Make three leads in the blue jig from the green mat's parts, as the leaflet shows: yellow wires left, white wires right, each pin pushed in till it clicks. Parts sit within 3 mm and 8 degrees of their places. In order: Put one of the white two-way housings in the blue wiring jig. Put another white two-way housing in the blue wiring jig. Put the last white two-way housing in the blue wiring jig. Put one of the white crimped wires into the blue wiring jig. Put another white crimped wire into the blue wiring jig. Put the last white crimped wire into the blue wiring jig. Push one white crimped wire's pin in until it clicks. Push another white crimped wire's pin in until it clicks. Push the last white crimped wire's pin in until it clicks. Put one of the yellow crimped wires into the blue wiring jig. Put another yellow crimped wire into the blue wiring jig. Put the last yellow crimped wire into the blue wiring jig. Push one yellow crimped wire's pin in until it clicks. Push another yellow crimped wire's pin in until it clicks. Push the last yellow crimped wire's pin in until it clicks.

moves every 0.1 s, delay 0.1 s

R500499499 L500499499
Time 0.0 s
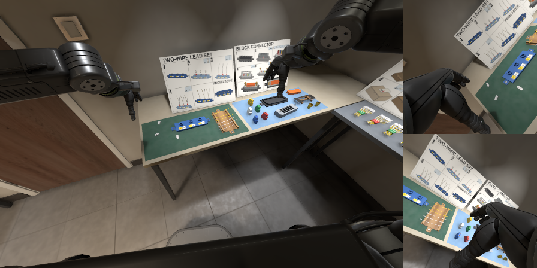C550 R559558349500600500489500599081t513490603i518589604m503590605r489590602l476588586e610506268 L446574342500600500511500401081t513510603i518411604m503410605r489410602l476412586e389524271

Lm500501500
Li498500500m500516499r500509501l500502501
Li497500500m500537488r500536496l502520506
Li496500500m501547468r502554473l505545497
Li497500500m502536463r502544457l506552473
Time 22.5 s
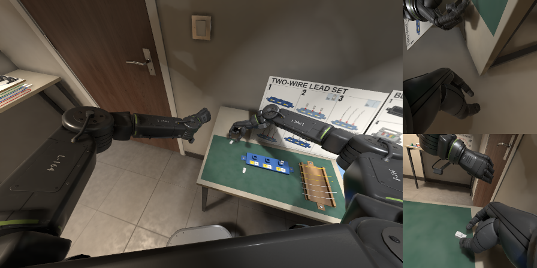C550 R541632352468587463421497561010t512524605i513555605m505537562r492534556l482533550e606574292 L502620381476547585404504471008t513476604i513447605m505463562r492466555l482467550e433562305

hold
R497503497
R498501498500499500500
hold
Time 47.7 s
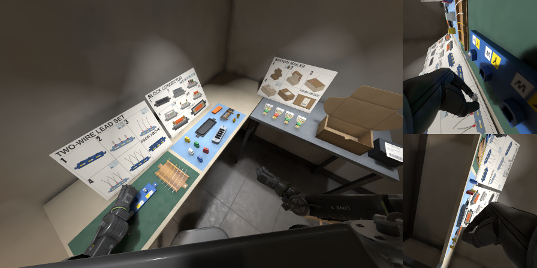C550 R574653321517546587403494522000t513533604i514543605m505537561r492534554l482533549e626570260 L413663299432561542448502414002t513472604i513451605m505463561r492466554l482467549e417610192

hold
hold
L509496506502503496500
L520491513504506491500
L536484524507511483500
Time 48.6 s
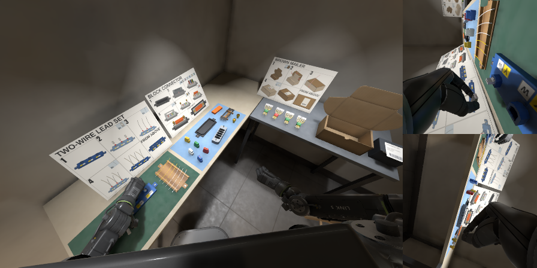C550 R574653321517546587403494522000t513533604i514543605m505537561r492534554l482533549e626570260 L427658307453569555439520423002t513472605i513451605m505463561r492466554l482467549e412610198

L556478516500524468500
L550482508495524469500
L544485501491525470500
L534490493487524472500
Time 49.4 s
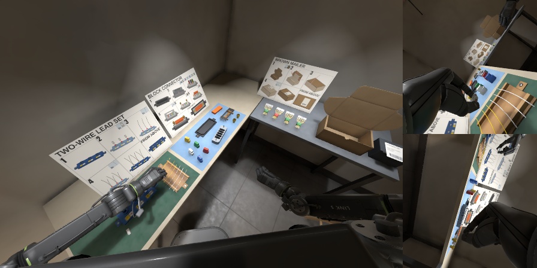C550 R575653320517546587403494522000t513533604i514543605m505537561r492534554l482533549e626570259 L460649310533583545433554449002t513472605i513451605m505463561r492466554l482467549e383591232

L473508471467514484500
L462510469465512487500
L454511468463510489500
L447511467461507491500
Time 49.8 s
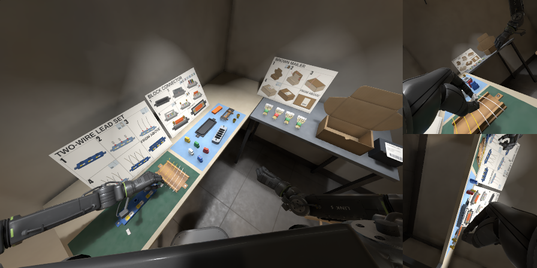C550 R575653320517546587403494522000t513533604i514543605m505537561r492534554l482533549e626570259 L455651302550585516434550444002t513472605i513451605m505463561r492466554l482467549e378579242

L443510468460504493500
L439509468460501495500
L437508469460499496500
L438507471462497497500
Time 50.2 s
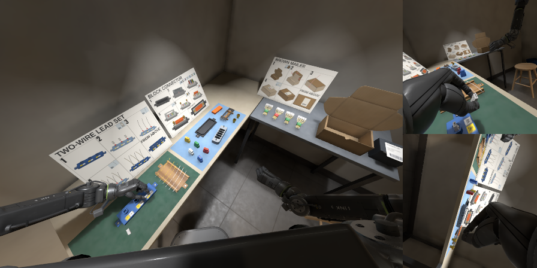C550 R575653320517546587403494522000t513533604i514543605m505537561r492534554l482533549e626570259 L437654290559577476435527429002t513472605i513451605m505463561r492466554l482467549e375570245

L441506473465495498500
L453511478472496499500
L465516484480496500500
L480520490488498500500
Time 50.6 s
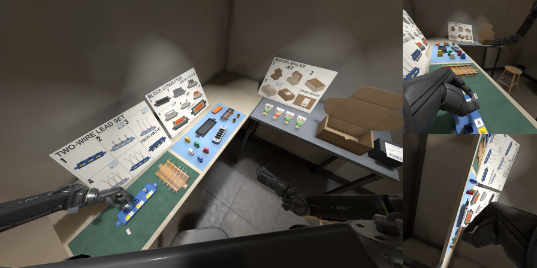C550 R575653320517546587403494522000t513533604i514543605m505537561r492534554l482533549e626570259 L421656283562564455438505421002t513472605i513451605m505463561r492466554l482467549e375569245

L489521495
L496515498
hold
hold
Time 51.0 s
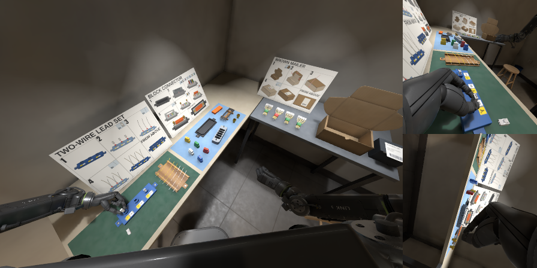C550 R575653320517546587403494522000t513533604i514543605m505537561r492534554l482533549e626570259 L416662280563559450440496420002t513472605i513451605m505463561r492466554l482467549e377574248

L500501499
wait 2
L501501499500500501500
L501502500
L501502500499501501500
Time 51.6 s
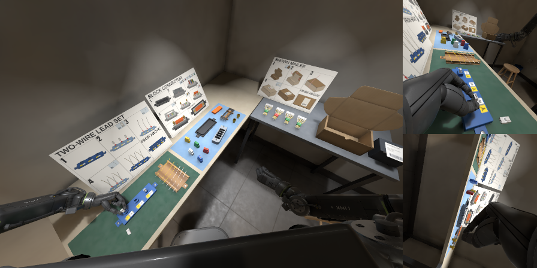C550 R575653320517546587403494522000t513533604i514543605m505537561r492534554l482533549e626570259 L416663280563559450440496420002t513472605i513451605m505463561r492466554l482467549e377574249

L501502500
hold
L501501499
hold
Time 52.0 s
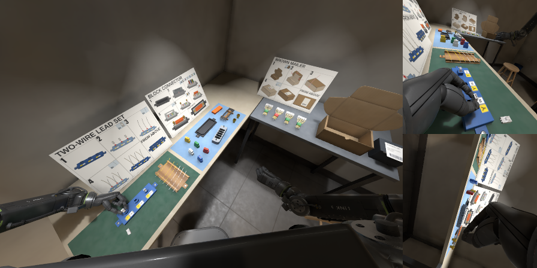C550 R575653320517546587403494522000t513533604i514543605m505537561r492534554l482533549e626570259 L416664280562559449439495421002t513472605i513451605m505463561r492466554l482467549e378575249

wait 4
L501499499
hold
hold
hold
L500501499
L500503499500499500500
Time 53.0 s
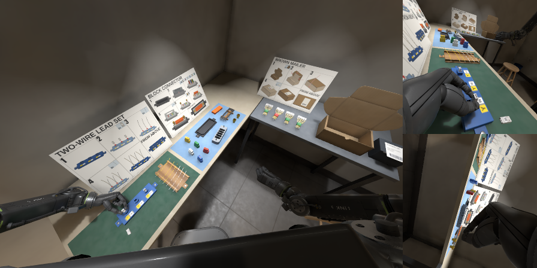C550 R575653320517546587403494522000t513533604i514543605m505537561r492534554l482533549e626570259 L417664280562559449439495421002t513472605i513451605m505463561r492466554l482467549e378575249

L500504499
L500504499
hold
hold
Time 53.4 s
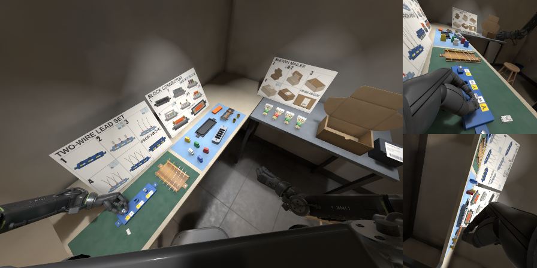C550 R575653320517546587403494522000t513533604i514543605m505537561r492534554l482533549e626570259 L417665280562559449440495420002t513472605i513451605m505463561r492466554l482467549e378575250

hold
hold
Lt500499500i500501500
Lt499500500i500501500
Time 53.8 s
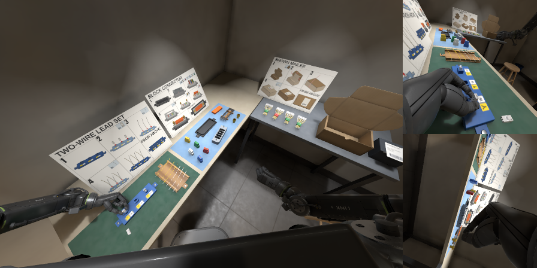C550 R575653320517546587403494522000t513533604i514543605m505537561r492534554l482533549e626570259 L417665280562559449440495420002t513472605i513451605m505463561r492466554l482467549e378576250

Lt500501500i500499500
Lt500502500i500498500
Lt501503500i500497500
Lt500503500i499497500
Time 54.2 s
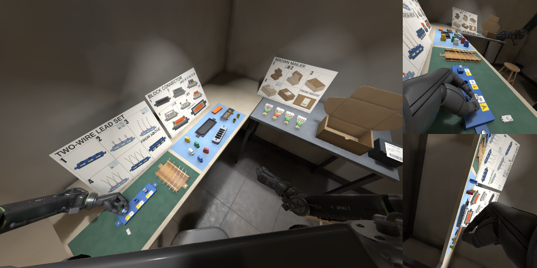C550 R575653320517546587403494522000t513533604i514543605m505537561r492534554l482533549e626570259 L417665280562559449440495420005t513474605i513449605m505463561r492466554l482467549e378576250

Lt500502500i499497500m500500501
Lr500500501l500500501
hold
Li500499500
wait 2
R500489499 L497488501
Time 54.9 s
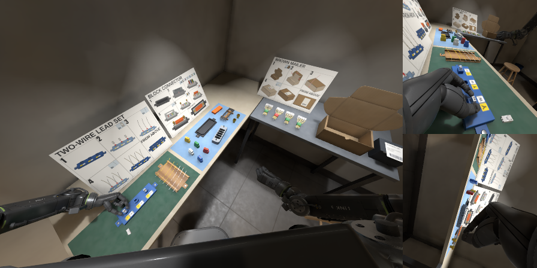C550 R575653320517546587403494522000t513533604i514543605m505537561r492534554l482533549e626570259 L417665280562559449440495420008t513476605i513447605m505463562r492466555l482467550e378576250

R500478499 L495477504
R500471499 L492469506
R501470499 L491470506
R501478499 L492478505
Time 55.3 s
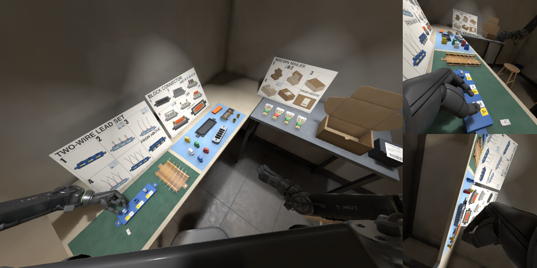C550 R575646320518546587403495522000t513533604i514543605m505537561r492534554l482533549e628565257 L415658282562560449440495420008t513476605i513446605m505463562r492466555l482467550e376571247

hold
R500495500
hold
hold
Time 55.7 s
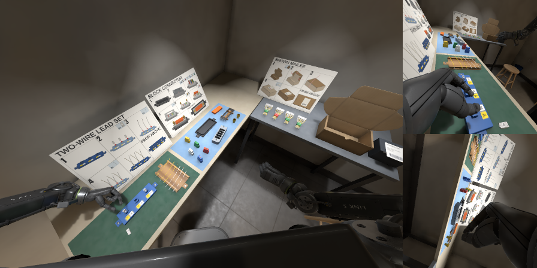C550 R575643320517546587403494522000t513533604i514543605m505537561r492534554l482533549e628562256 L414655283562559449440495420008t513476605i513446605m505463562r492466555l482467550e375569246

hold
hold
hold
R501500499
hold
hold
R501500499
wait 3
B500500502
B500498506
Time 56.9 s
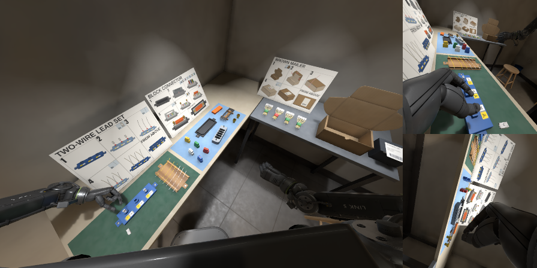C550 R575644320517546587403494522000t513533604i514543605m505537561r492534554l482533549e628562256 L413655283562559449440495420008t513476605i513446605m505463562r492466555l482467550e375569246

B499496512
B498494518
B498492525
B498490532
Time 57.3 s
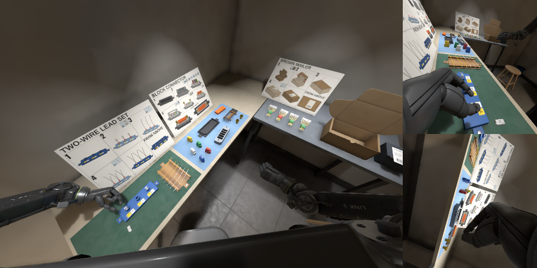C550 R575644320517546587403494522000t513533604i514543605m505537561r492534554l482533549e628562256 L414655283562559449440495420008t513476605i513446605m505463562r492466555l482467550e376569246

B498488539
B497486544
B497484550
B497482555
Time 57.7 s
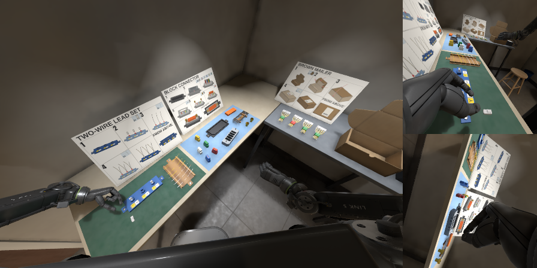C550 R575644320517546587403494522000t513533604i514543605m505537561r492534554l482533549e628562256 L414655283562559449440495420008t513476605i513446605m505463562r492466555l482467550e376569246

B497481561
B496479565
B496478570
B496476574
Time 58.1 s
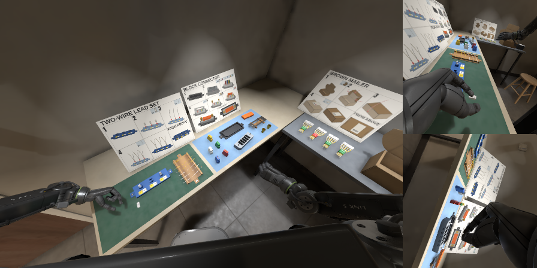C550 R575644320517546587403494522000t513533604i514543605m505537561r492534554l482533549e628562256 L414655283562559449440495420008t513476605i513446605m505463562r492466555l482467550e376569246

B496475578
B496474581
B496474583
B496473586
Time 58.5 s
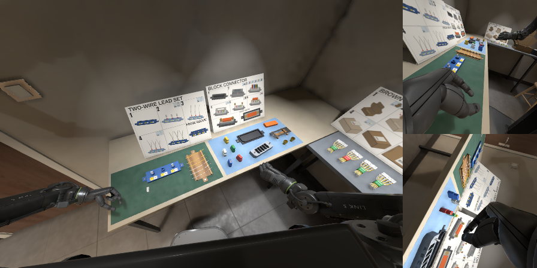C550 R575644321517546587403494522000t513533604i514543605m505537561r492534554l482533549e628562252 L414655283562559449440495420008t513476605i513446605m505463562r492466555l482467550e375569250

B496472588
B496472589
B496472589
B496471589
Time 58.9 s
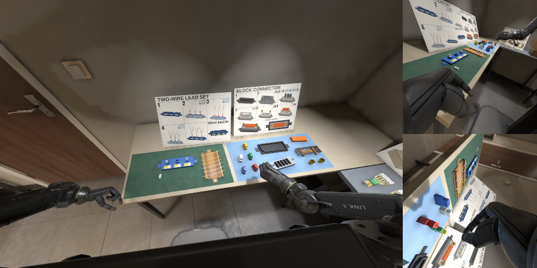C550 R575644321517546587403494522000t513533604i514543605m505537561r492534554l482533549e628562256 L413655283562559449440495420008t513476605i513446605m505463562r492466555l482467550e375569246

B496471590
B495472589
B495472588
B496473586
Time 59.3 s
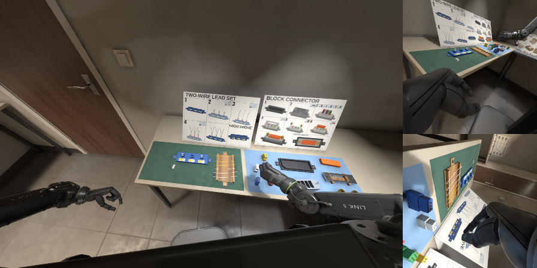C550 R575644320517546587403494522000t513533604i514543605m505537561r492534554l482533549e628562252 L413655283562559449440495420008t513476605i513446605m505463562r492466555l482467550e375569250

B496473584
B496474580
B496475577
B497477574
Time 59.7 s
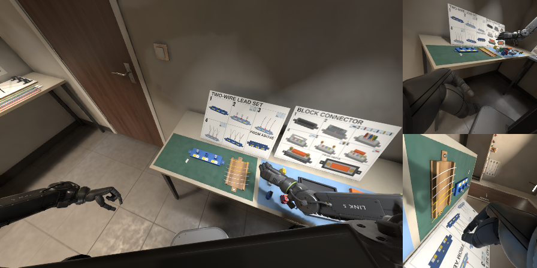C550 R575644320517546587403494522000t513533604i514543605m505537561r492534554l482533549e628562253 L414655283562559449440495420008t513476605i513446605m505463562r492466555l482467550e375569250

B496478570
B496479566
B496481561
B497482556
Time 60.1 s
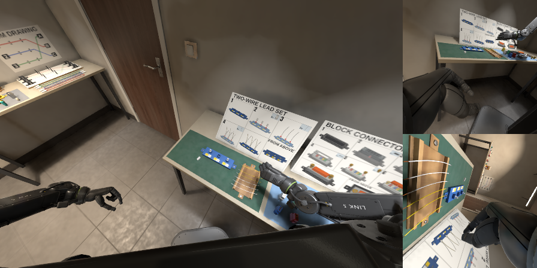C550 R575644320517546587403494522000t513533604i514543605m505537561r492534554l482533549e628562253 L414655283562559449440495420008t513476605i513446605m505463562r492466555l482467550e375569249

B497484550
B498486544
B498488538
B498490533
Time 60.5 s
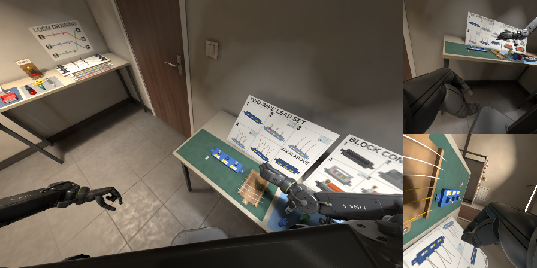C550 R575644320517546587403494522000t513533604i514543605m505537561r492534554l482533549e628562256 L413655283562559449440495420008t513476605i513446605m505463562r492466555l482467550e375569246

B498492526
B499494519
B499496512
B499498506
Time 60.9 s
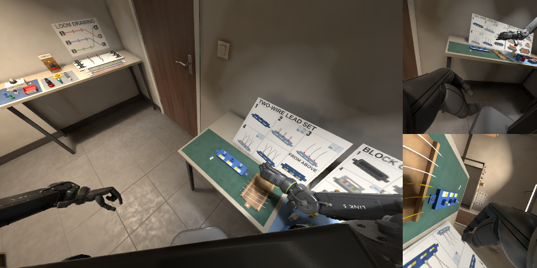C550 R575644320517546587403494522000t513533604i514543605m505537561r492534554l482533549e628562255 L413655283562559449440495420008t513476605i513446605m505463562r492466555l482467550e375569247

hold
hold
R495498504496501504500
R490498509490501509500t500499500i500501500
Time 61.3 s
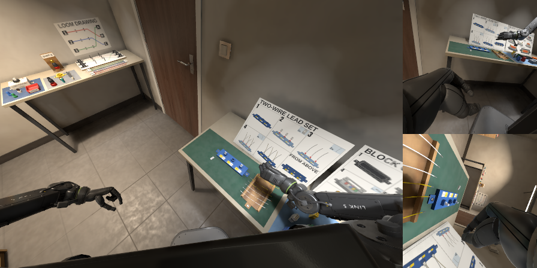C550 R575644320517546587403494522000t513533604i514543605m505537561r492534554l482533549e628562256 L414655283562559449440495420008t513476605i513446605m505463562r492466555l482467550e375569246

R483498517483503515500t500495500i499506501m500500501r500500501
R477498523476504520500t500492500i499511500r500500502l500500501
R471499527472505523500t500492500i499511500
R468500528470506524500m500500501
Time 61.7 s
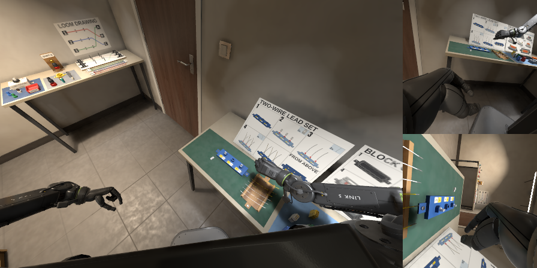C550 R568644327510566574406482529006t512526604i513552605m505537562r492534555l482533550e627563258 L413655283562559449440495420008t513476605i513446605m505463562r492466555l482467550e375569246

R465502528469507524500
R463503527468508523500
R461504527467509522500
R458505526467509522500
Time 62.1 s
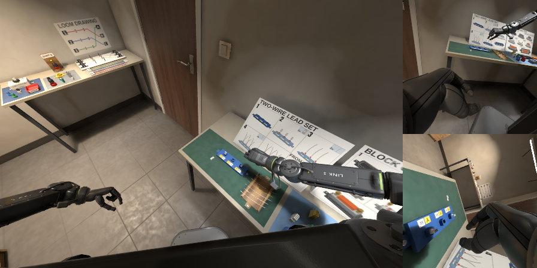C550 R559646334498586551414473542010t513524604i513555605m505537562r492534556l482533550e625567264 L414655283562559449440495420008t513476605i513446605m505463562r492466555l482467550e375569246

R456507526467510521500
R456509525467510520500
R455510526466510519500
R454511526466510517500
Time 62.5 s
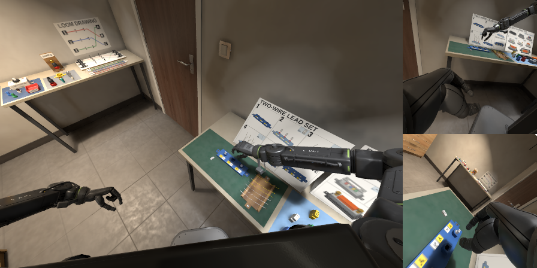C550 R545649341480596519425473560010t513523604i513555605m505537562r492534556l482533550e618568279 L414655283562559449440495420008t513476605i513446605m505463562r492466555l482467550e375569246

R454514526465511515500
R456516526466512512500
R462519523470511509500e444502545
R470521518477509506500e452509532
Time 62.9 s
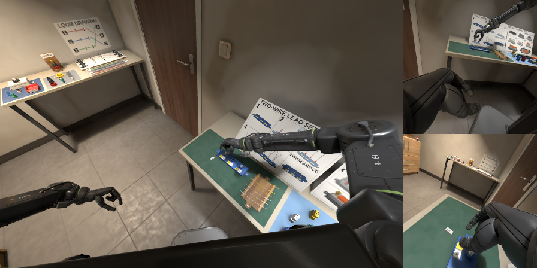C550 R530654347464592486437487576010t513523604i513555605m505537562r492534556l482533550e603567298 L414655283562559449440495420008t513476605i513446605m505463562r492466555l482467550e376569246

R481523511486505503500
R491523504
R497517500
hold
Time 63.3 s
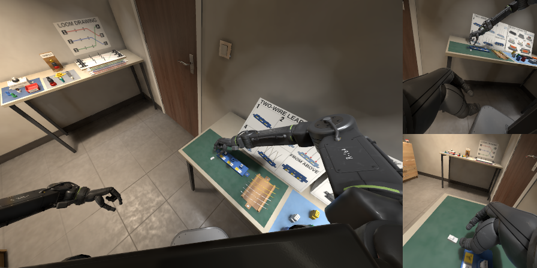C550 R524661351460588473441498581010t513523604i513555605m505537562r492534556l482533550e590571306 L414655282562559449440495420008t513476605i513446605m505463562r492466555l482467550e376569245

R501504499500501500500
hold
hold
hold
